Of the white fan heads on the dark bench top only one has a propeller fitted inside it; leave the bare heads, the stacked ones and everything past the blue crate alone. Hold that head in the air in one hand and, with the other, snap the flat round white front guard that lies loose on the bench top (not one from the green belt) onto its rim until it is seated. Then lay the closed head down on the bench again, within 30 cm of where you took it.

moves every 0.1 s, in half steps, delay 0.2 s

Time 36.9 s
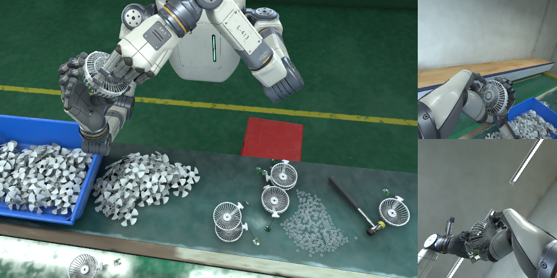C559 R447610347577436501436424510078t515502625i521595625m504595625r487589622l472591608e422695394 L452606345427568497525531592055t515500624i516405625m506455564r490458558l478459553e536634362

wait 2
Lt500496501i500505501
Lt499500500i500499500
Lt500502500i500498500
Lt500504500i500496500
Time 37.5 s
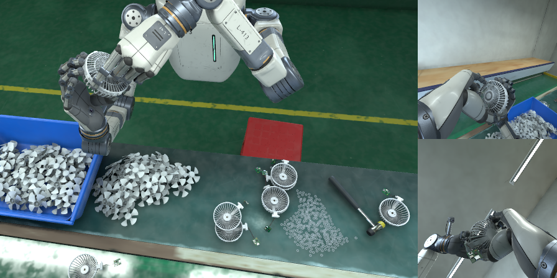C559 R447610347577436501436424510078t515502625i521595625m504595625r487589622l472591608e422695394 L452606345427568497525531592057t515501624i516404625m506455564r490458558l478459553e536634362

L500500500t500511499i500491499m500501502r500500502l500500502
Lt500508500m500501505r500500503
Li500497500m500500506r500500504l501502503
Lm500500506r499500503l501502503
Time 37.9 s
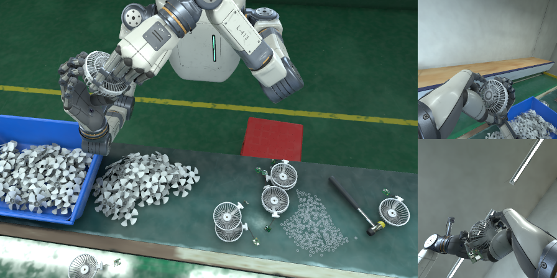C559 R447610347577436502436424510078t515502625i521595625m504595625r487589622l472591608e422695394 L451606345427568497525531592070t515510624i516395624m506456566r490458559l478459554e536635362

Li500502501m500500505r500502504l500500503
Lt500499500m500501504r500502504l500500503
hold
Lr500500502
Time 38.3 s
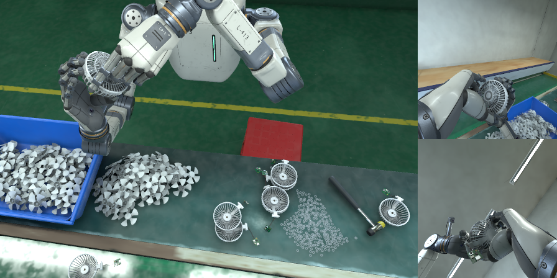C559 R447610347577436502436424510078t515502625i521595625m504595625r487589622l472591608e422695394 L452606345427568497525531592068t516510624i516397625m506456574r490460565l478460558e536634362

Ll500500501
L502498500
L506492501502502502500
L508488501
L510488499502502502500
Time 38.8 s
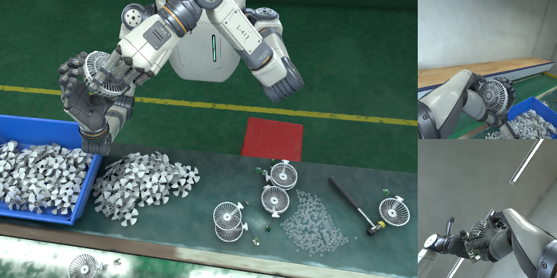C559 R447610347577436502436424510078t515502625i521595625m504595625r487589622l472591608e422695394 L452605346427568498525531592067t516509624i516398625m506457574r490459566l478460559e536634362

L508490501
hold
L500498500500500502500
Rt501554487 Lt499492501i499506501
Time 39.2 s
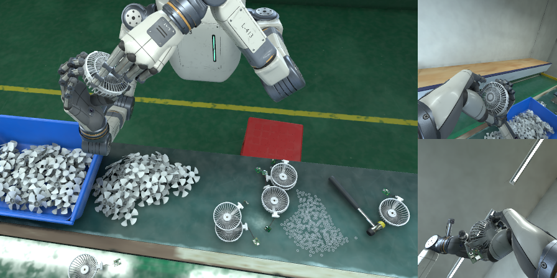C559 R447610347577436502436424510078t515502625i521595625m504595625r487589622l472591608e422695394 L454603346426567499526530592067t516509624i516398625m506457574r490459566l478460559e536634362

Lt499486499i499512500
Lt500485496
Lt500488491
Lt500494493i500507489
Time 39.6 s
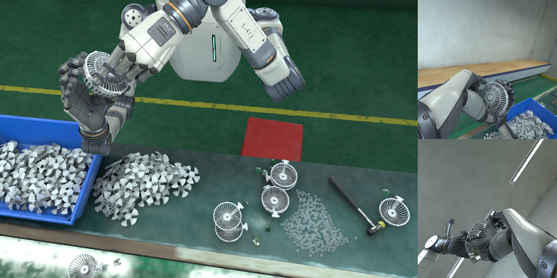C559 R447610347577436502436424510078t515502625i521595625m504595625r487589622l472591608e422695394 L453603346425566499526531592049t515497623i515410626m506457574r490459566l478460559e537634362

Lt500497494i500505492
Lt500498495i500504492
Lt500498497i500499500
Lt500492497i501507499m500500499r500500499l501500499
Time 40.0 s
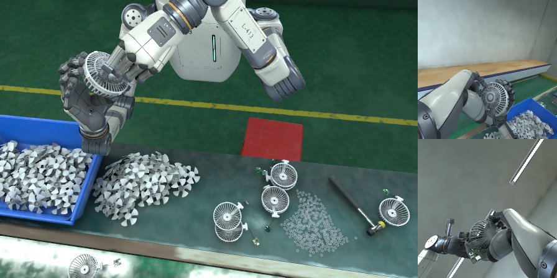C559 R447610347577436502436424510078t515502625i521595625m504595625r487589622l472591608e422695394 L453603346425566499526530592038t515489614i515416617m506457574r490459566l478460559e537634362

Lt499500499i500502496m500499500r500501500l501500500
Lt500501500i500501496m500500501
Lm500500501r500500501
hold
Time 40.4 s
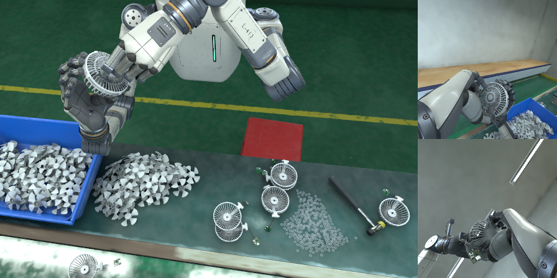C559 R447610347577436502436424510078t515502625i521595625m504595625r487589622l472591608e422695394 L453603346425566499526530592035t515487612i515419614m506456574r490460566l479461559e537634362

hold
R502498500 L500504500
R506496501 L498508500
R508494501 L496508499
R506494499 L494506499
